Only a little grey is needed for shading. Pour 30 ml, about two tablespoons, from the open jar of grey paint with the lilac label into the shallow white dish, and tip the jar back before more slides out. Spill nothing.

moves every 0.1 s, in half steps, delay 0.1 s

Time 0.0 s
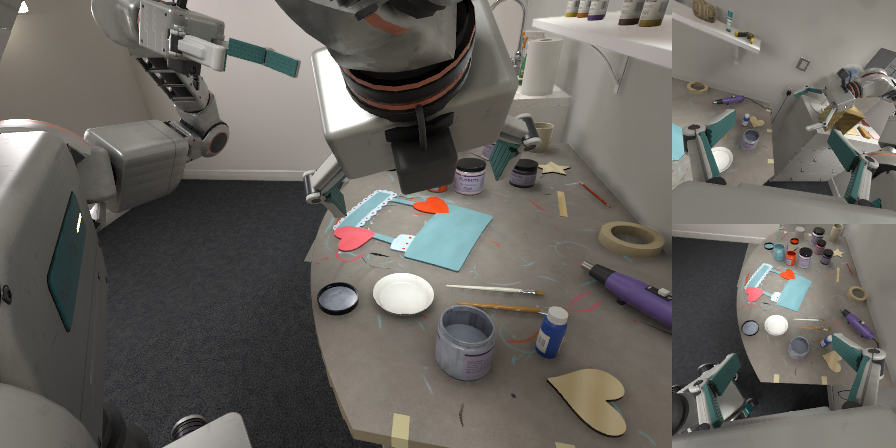C532 R516540329518573566598480495144e491492203 L476514376582530452457478413144e414557464

hold
L506502499
L512508496503498502500
L526522489504498505500
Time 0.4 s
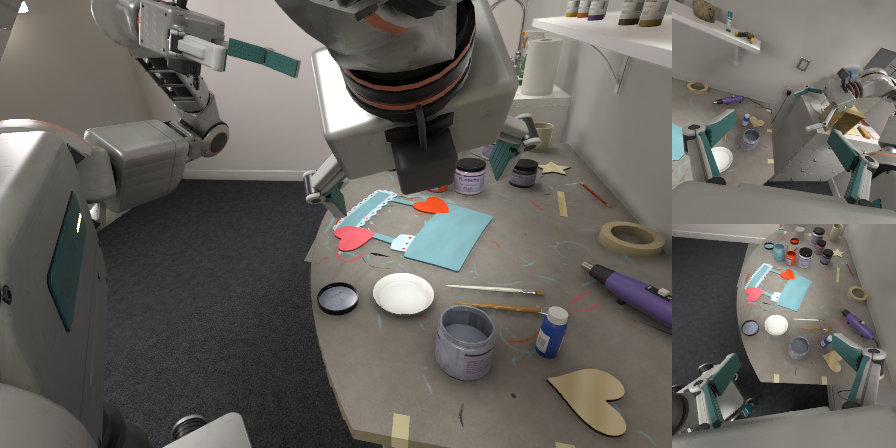C532 R516540329518573566598480495144e491492203 L476514376582530452457478413144e414557464

L542536482506496509500
L558560473510494511500
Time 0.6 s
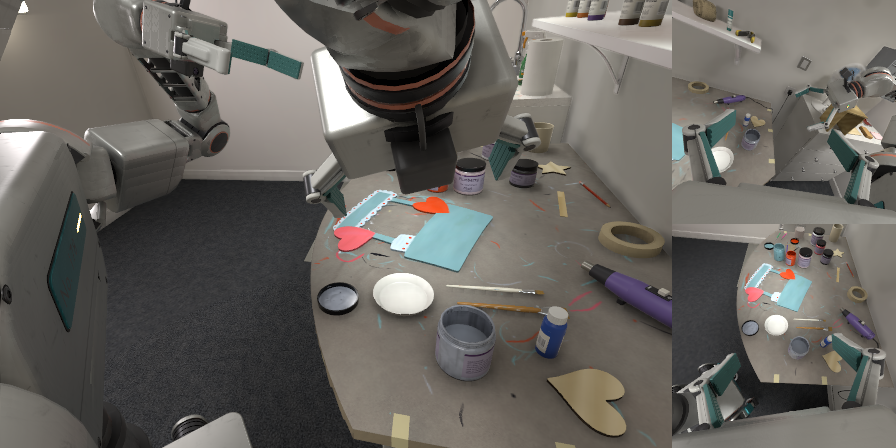C532 R516540329518573566598480495144e491492203 L477514376583530452457479412144e415556463

L568582468513492513500
L572602466514492516500
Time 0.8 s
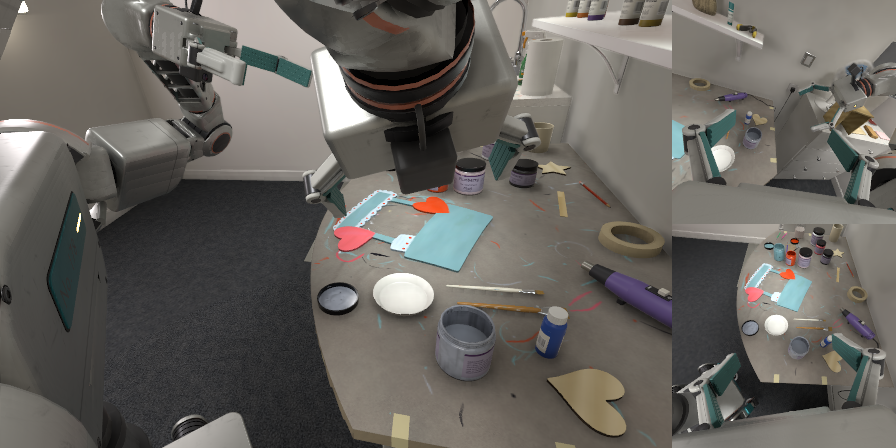C532 R516540329518573566598480495144e491492203 L482519373582534454459479411144e418556462

L571612467514492516500
L568620468512492515500
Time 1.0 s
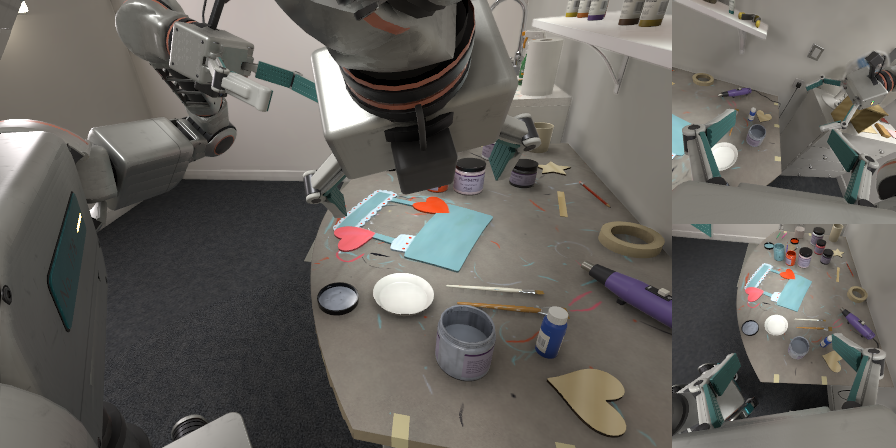C532 R516540329518573565598480495144e491492203 L488526371582540458462481409144e421556460

L564624470513492513500
L562628471511494512500
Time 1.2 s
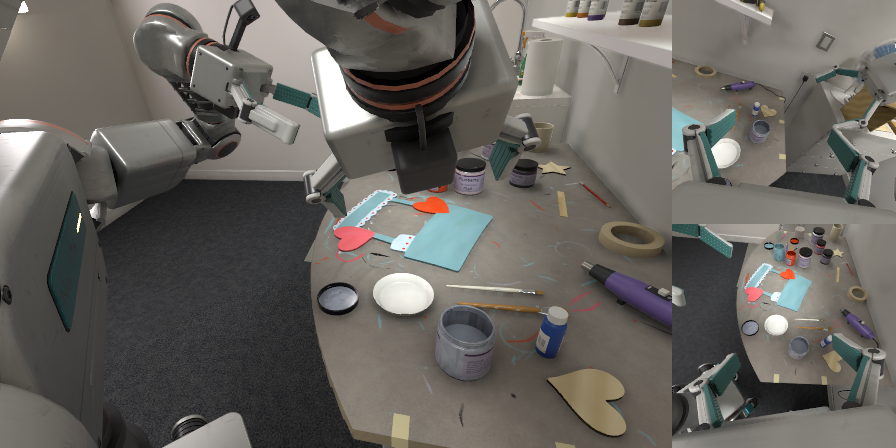C532 R516540329518573565598480495144e491492203 L494536368581545461465483408144e423558458

L559628471511494512500
L556630472510494514500e531548467
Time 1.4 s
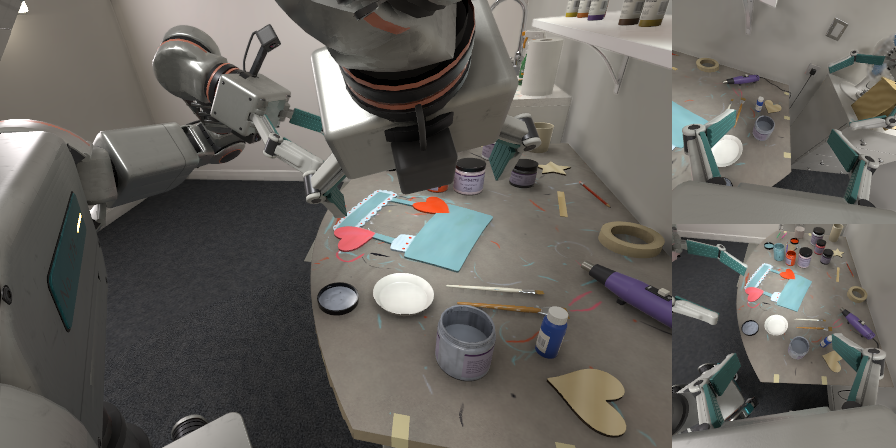C532 R516540329518573565598480495144e491492203 L499546366580549464467485407144e426561456

L555630474510492514500e532548466
L554632475512492515500e529542466
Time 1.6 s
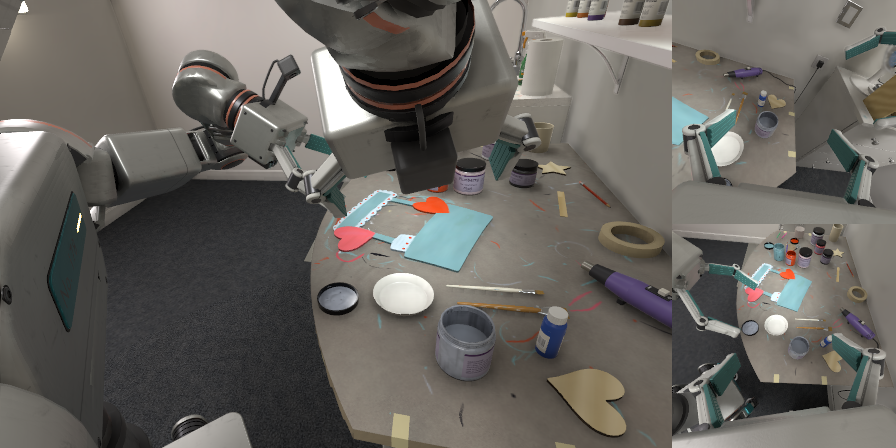C532 R516540329518573565598480495144e491492203 L503554364579552466469486406144e428564454

L553632477513492513500e527522472
L553630477513494513500e527510472
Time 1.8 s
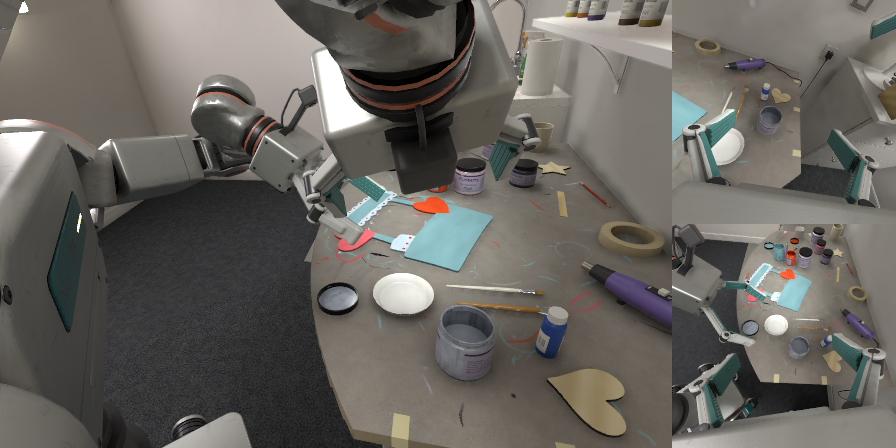C532 R516540329518573565598480495144e491492203 L508567361577557470472488405144e431568451

L553630477513494513500e532498473
L556628479512492515500e537486469
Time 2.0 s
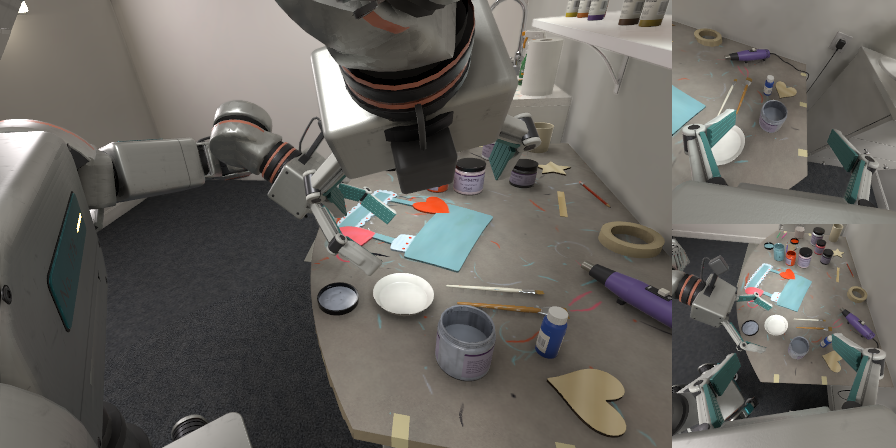C532 R516540329518573565598480495144e491492203 L513578359575561474474491404144e433569449

L556628479512492515500e543480463
L554616483514492516500e547468461
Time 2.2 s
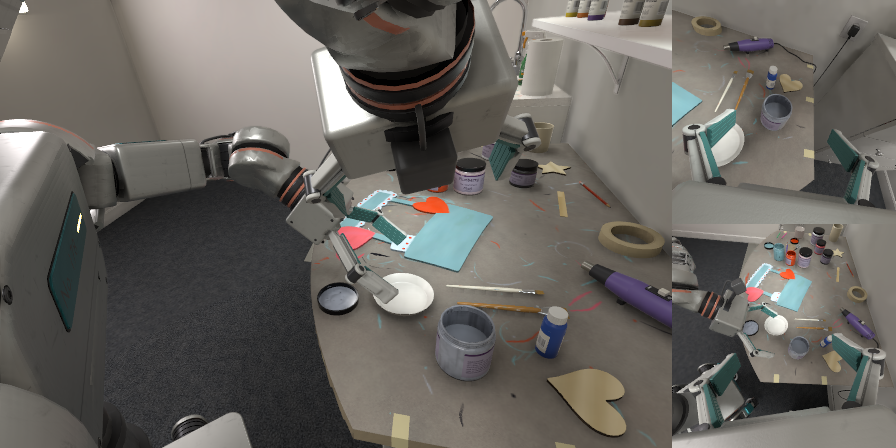C532 R516540329518573565598480495144e491492203 L517589357573565477476493403144e436569446

L552600486512492515500e549458458
L544574490511494512500e541458462
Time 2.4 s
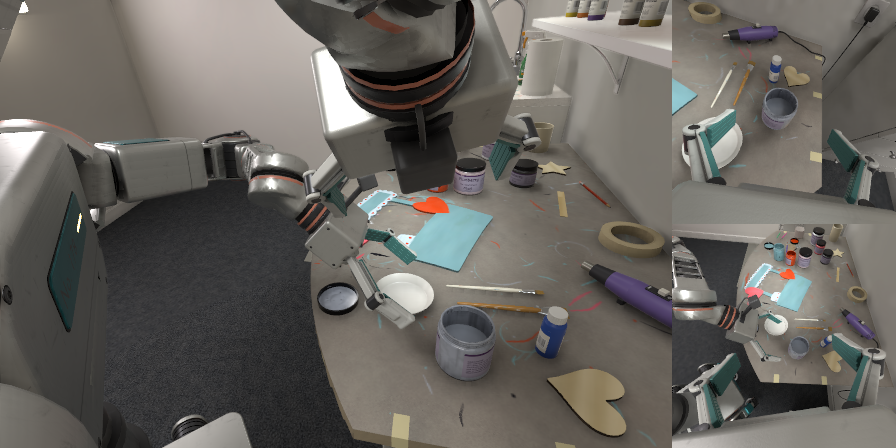C532 R516540329518573565598480495144e491492203 L521596356571567480478495403144e440567443

L532550495508496510500e531472467
L519530496506498506500
